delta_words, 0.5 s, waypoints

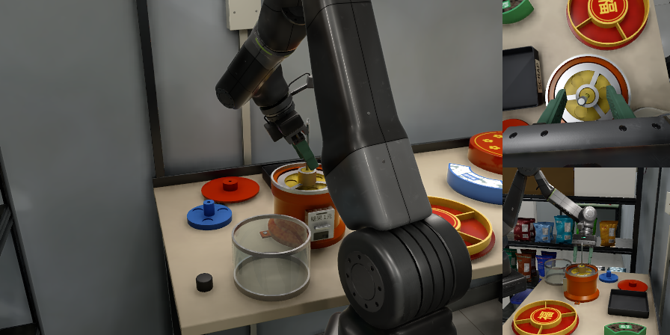R 109 390 990, 46 88 10, 21 0 -98, 60. Camera 1364, -1 38 92, 100 3 0

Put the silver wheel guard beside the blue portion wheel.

R down 32 near 1
